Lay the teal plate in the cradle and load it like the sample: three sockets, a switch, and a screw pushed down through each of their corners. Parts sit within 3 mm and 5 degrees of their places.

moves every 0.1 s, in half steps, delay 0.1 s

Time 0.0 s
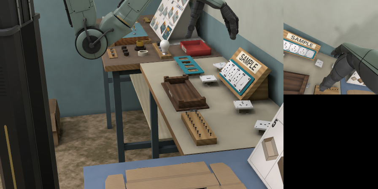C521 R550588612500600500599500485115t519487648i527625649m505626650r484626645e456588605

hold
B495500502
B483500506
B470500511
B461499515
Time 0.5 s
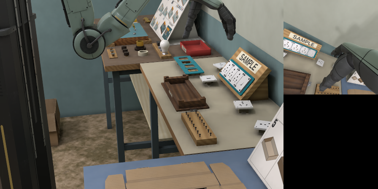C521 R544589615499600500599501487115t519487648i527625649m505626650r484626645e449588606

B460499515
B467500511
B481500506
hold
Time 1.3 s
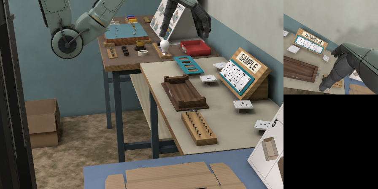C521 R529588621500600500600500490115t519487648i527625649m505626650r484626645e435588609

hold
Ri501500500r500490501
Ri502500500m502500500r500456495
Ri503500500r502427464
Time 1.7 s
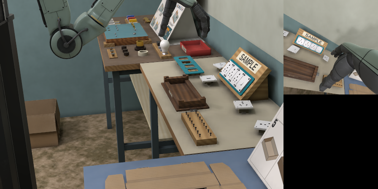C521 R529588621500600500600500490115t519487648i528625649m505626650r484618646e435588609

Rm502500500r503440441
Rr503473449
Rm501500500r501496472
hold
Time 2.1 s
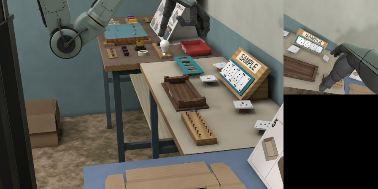C521 R529588621500600500600500490115t519487647i530625649m508626650r487548587e435588609

Rr500500495
R502506519t500503501i500494501m500497500
R507518550500498500500t500507501i500493501m500493500
R511530577500494500500t500509501i500494500m500490500
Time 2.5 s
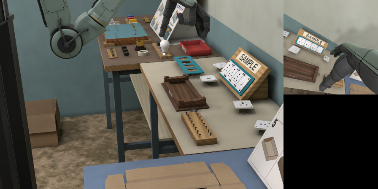C521 R529590626500600500600500491111t520490648i530619650m508622650r487548580e435588610

R514536594500494500500i500496500m500495500
R515538601500494500500t500504500i500496500m500495500
R514538603501494498500i500499500m500498500
R513538602501494498500t500514502i500493501m500492500r500501498
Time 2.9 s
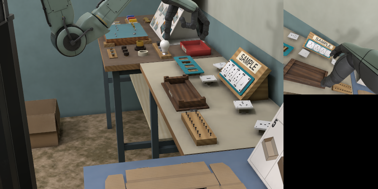C521 R532597645499600499600501495098t520497649i530615650m508615650r487548580e436587613

R513538602503492499500t500502500i500498500m500498500r500501500
R514538603503492499500t500510501i500495501m500495500r500500499
R514538603503494499500t500495499i500502499m500502500r500500501
R515538601503494499500
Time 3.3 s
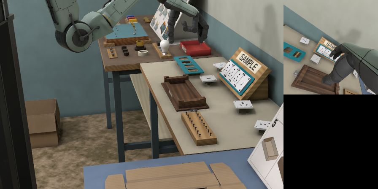C521 R535605667500600499600500500085t520506650i530610651m508610650r487549579e440586619

R515538601503494499500r500500501
R515536601501494498500
R514538603501494498500
R514538603503494499500
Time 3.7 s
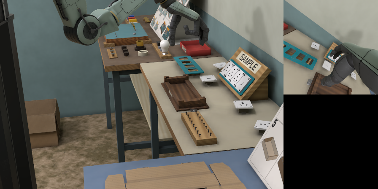C521 R538614689500600499600500504093t520500649i530613650m508613650r487549580e446583629

R515538601503494499500
R515536601503494499500
R514536603503494499500
R513534596503494499500
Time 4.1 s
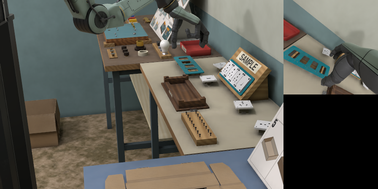C521 R541623712500600499600500509093t520500649i530613650m508613650r487549580e453577641

R513530582503494499500
R510520556
R505506522
R501500503
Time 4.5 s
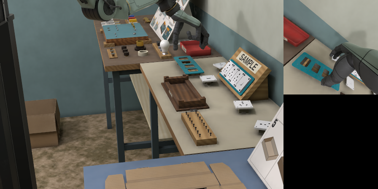C521 R544628728500600499599500512093t520500649i530613650m508613650r487549580e459569653

hold
hold
hold
R502500501
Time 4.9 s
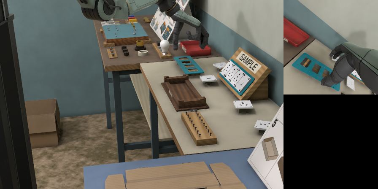C521 R544628727500600500599500512093t520500649i530613650m508613650r487549580e459569653

R502500501
hold
hold
R500504500
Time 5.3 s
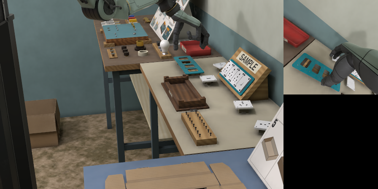C521 R544628727500600500599500512093t520500649i530613650m508613650r487549580e459569653

R500518500e500518500
R500534500e500536500
R501544498e500544500
R502544501e500542500
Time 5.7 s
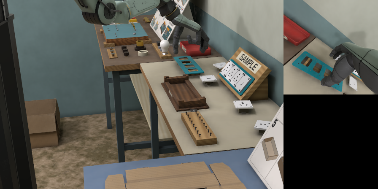C521 R544635727500600500599500512093t520500649i530613650m508613650r487549580e459575653

R500540500e500542500
R500526500e498534499
hold
hold
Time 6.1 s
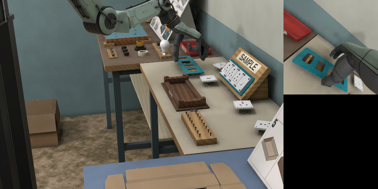C521 R544641728500600500599500512093t520500649i530613650m508613650r487549580e459581653

hold
hold
R494516499500498500500
R489528499498496499500
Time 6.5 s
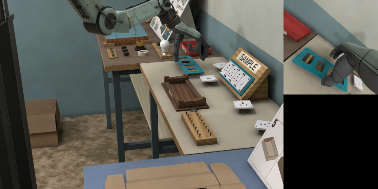C521 R544642728500600500599500513094t520500649i530613650m508613650r487549580e459582653

R492532498
R497526501
R498518499
hold
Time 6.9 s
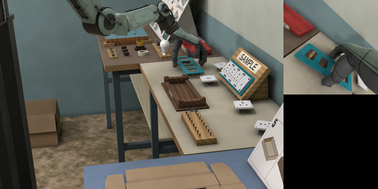C521 R542648727500600499599500514094t520500649i530613650m508613650r487549580e458582653

hold
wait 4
R498498499
hold
R500500500
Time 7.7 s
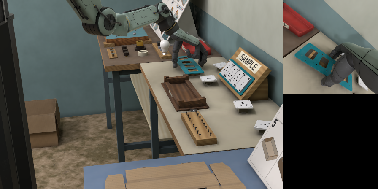C521 R542648727501600499599500514094t520500649i530613650m508613650r487549580e458582653

hold
Ri500497500m500498500
Rt500504500i500494500m500495500
Rt500507500i500494500m500492500
Rt500509500i500494500m500495500
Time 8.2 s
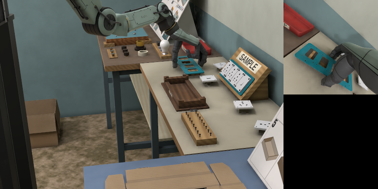C521 R542648727500600499599500514090t520501649i530609650m508610650r487549580e458582653

Rt500503500i500495500m500495500
Rt500503500
Rt500505500i500496501m500497500
Rt501520499i500490500m500491499r500500497
R499494497t502532496i499484499m500485497r500500496
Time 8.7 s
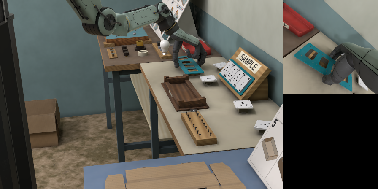C521 R542648727501600499599500514075t520509649i530603650m508603650r487549580e458582653

R497472483t501529497
R495450464t501524497i499486499m500487498r500500497
R490454435t500517499i500490500m500491499r500500497
R486472411t500512500i500493500m500494500r500500497
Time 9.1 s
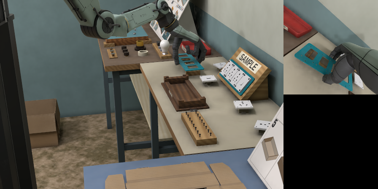C521 R542641722501600500599499514072t520510649i530601650m508602649r487549575e455587646

R486490397t500509500i500494500m500496500r500501497
R485498395499500502500t501507500i500496500m500497500r500501497
R485500395t501506500r500501497
R485500395r500501498
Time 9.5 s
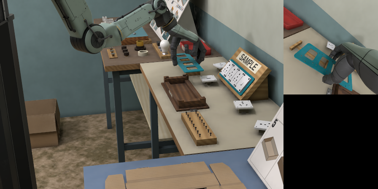C521 R538638700501600500599499514074t520509649i531601650m508602650r487550571e446595630

R485500395
R485500395t501508500i499496500
R485500395t501509500i499495500m500496500r500501499
R484502396t501510500
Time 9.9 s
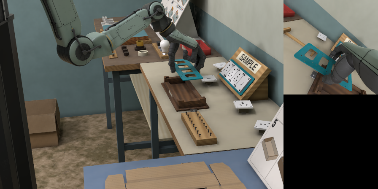C521 R535638677500600500599500514074t520509649i531601650m508602650r487551569e436600617

R485502399r500501499
R486504402t500509500
R488510421
R491516445t500508500i500496500
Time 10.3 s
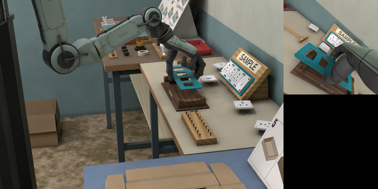C521 R532638657500600500599500514074t520509649i531601650m508602650r487552568e428601610

R496512471500500500500t500507500m500497499
hold
Rt501508500
Rt501509500i500495500m499496500
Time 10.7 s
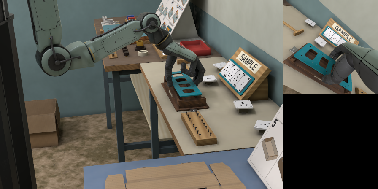C521 R531641650500600501599500514074t520509649i531602650m508602650r487552568e424602608

Rt501510500
R502506501499502493500r500500499
R502512501502502487500t500509500i499495500
R500512500501500489500
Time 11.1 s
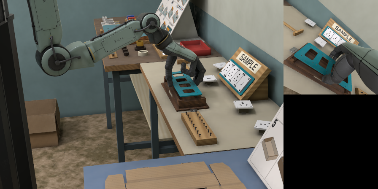C521 R531642650503600500599497513074t520509649i531601650m508602650r487552568e422602607

R498508499502500492500t500508500
R498508499
R498508499t500509500
R500504500
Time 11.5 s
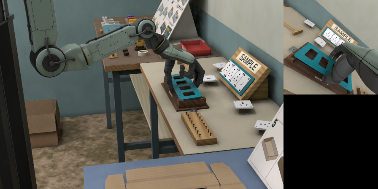C521 R531644650508600501599492513074t520509649i530601650m508602650r487552567e419602606

R497504501498500504500m501496499
R498504499498500508500
R502502501499500511500
R503502499500500509500
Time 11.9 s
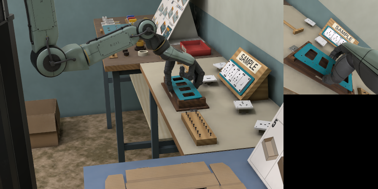C521 R531645650504600501599496513074t520509649i530602650m509602650r487552567e422602607

R502502501499500506500
R502502501498500504500
hold
hold
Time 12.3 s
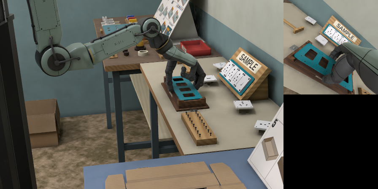C521 R531645650500600500599500513074t520509649i530601650m509602650r487552567e424602608

Rt501507500i500496500m500497500
Rt500502500i500499500m500499500
Rt500499500i500501500m500501500
hold
Rt500499500i500501500m500501500
Rt500499500i500501500m500501500
Rt500497500i500503500m500503500
Rt500495500i500506500m500507500r500499503
Ri500506500r500499506
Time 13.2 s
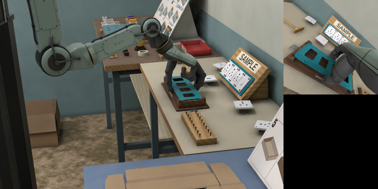C521 R531645650500600500599500513083t520504649i531606650m509607650r487551568e424602608

Rt500498500r500499506
Rr500499507
Rr500499506
Rr500498505
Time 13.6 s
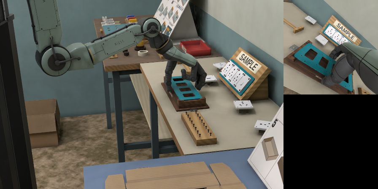C521 R531645650500600500599500513089t520502649i531610650m509610650r487550577e424602608

hold
hold
R506468510500498500500t500496500i500504500m500504500
R516438526t500492500i500508500m500508500
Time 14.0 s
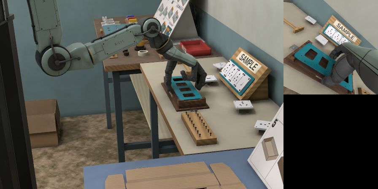C521 R531643651500600500599500514091t520501649i531611650m509611650r487548580e425602608

R534440554500494500500t500490500i500510500m500510500
R549462577499492502500t500491499m499509500
R556482590499490502500i500503500
R559494593502490501500i500503500m500503500
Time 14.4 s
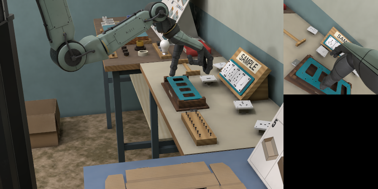C521 R539634663500600499598500518112t519490648i531621650m508622650r487548580e435600614

R559498593503490499500
R557498593501490498500
R557498593501490498500
R559500593503490499500
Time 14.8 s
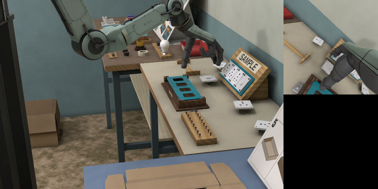C521 R552634684499600499597501525115t519489648i531622650m508624650r487548580e451595626

R559500593503490499500
R558500591501490498500
R551506583501492498500
R544512573504492497500
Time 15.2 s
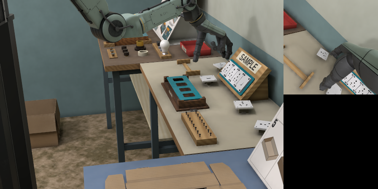C521 R565634704499600499595502533115t520489648i531621650m508624650r487548580e467584639

R534524554504494497500
R524536534
R512532517501498498500
hold
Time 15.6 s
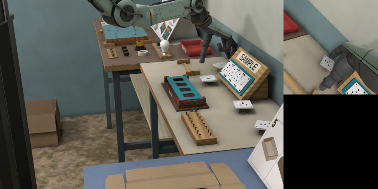C521 R571640715499600499593501536115t520489648i531621650m508624650r487548580e477573649

hold
hold
R501502498
hold
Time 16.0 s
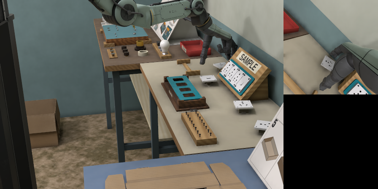C521 R571641715500600499593501536115t520489648i531621650m508624650r487548580e477573649

R500510500
R498522499503500499500
R498528499
R499526497
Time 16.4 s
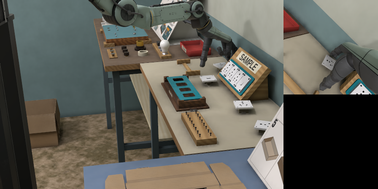C521 R571644715500600500593500537115t520489648i531621650m508624650r487548580e477573649

R501516498
hold
R500500500
hold
Rt500503501
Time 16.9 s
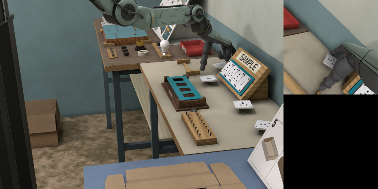C521 R571647715500600501593500536115t520489648i531621650m508624650r487548580e477573649

Rt500507501i500498500m500496500
Rt500510501i500494500m500493500
Rt500511500i500492499m500490500
Rt500509499i500494498m500490500
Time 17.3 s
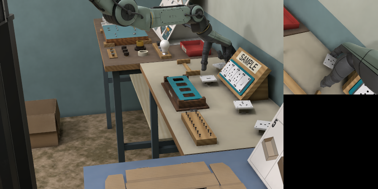C521 R571647715500600501593500536096t520500649i530614651m508617650r487548580e477573649

Rt500509500i500494499m500489500
Rt500509500i500493500m500489500
Rt500510500i500491500m500489500
Rt500510500i500490500m500489500
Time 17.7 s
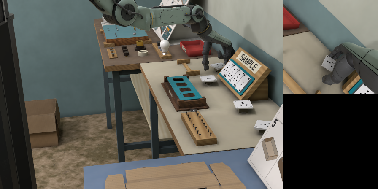C521 R571647715500600501593500536073t520511649i530605650m508602650r487548580e477573649

Rt500509500i500489500m500490500
Rt500502500i500495500m500495500
Rt500501500i500495500m500496500
Rt500499500i500499500m500499500
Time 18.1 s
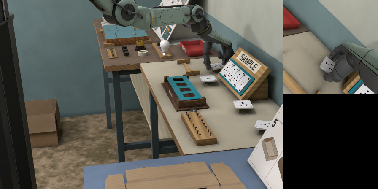C521 R571647715500600501593500536057t520518649i530595650m508593650r487548580e477573649

Rt500510499i500494500m500494499r500501498
Rt500501500i500498500m500499500r500501500
Rt500504500i500498500m500498500
Rt500508499i500496499m500496499r500500497
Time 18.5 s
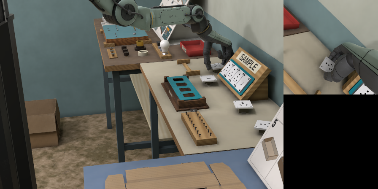C521 R571647715500600501593500536053t520519649i530593650m508591650r487549579e477573649

Rt501509499
Ri500495500m500495499
Rt501505499i500497500m500496499r500500497
Rt500504500m500497500r500500497
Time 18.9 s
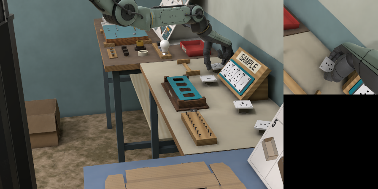C521 R571647715500600501593500536052t520521649i531592650m508591650r487549576e477573649

Rt500503500i500498500m500498500r500501497
R500494500t500503500i500499500r500501499
R500480500t500502500m500499500r500500501e500482500
R500464500r500499503e500464500
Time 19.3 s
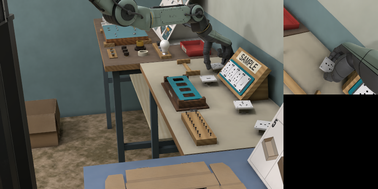C521 R571645715500600500593500536053t520519649i531592650m508591650r487550573e477572649

R500452500r500499503e500456500
R498448499r500500503e498460499
R500452500r500500502e498460499
R500460500e500460500
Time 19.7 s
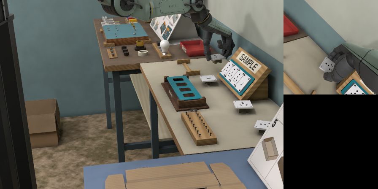C521 R571634715500600501593500536053t520519649i531592650m508591650r487549577e477563648

R500462500r500500501e500460500
R500460500e500460500
R500462500e502458501
R498472499t500502500e504456502
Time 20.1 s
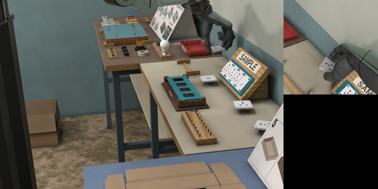C521 R571626715500600501593500536053t520519649i531592650m508591650r487549577e477554649

hold
hold
Rr500500501
hold
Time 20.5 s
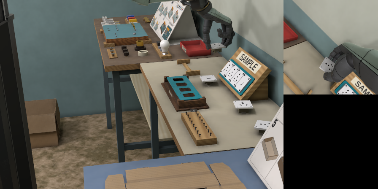C521 R571625715500600501593500536053t520519649i531592650m508591650r487549578e477551649

hold
R483502480502522501500
R465506463501542503500
R450512451502554505500
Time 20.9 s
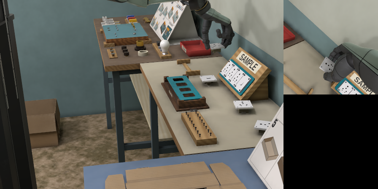C521 R568625711499600501598501522053t520519649i531592650m508591650r487549578e472555647

R448510448503562504500
R445514444503566504500
R444514446503564504500
R445514444503564504500
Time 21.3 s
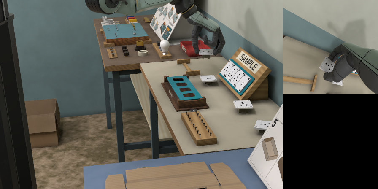C521 R557627701498600505598503480053t520519649i531592650m509591650r487549578e464562644

R445512444505564504500
R443512443505566504500
R443514443503566504500
R442514445504564502500
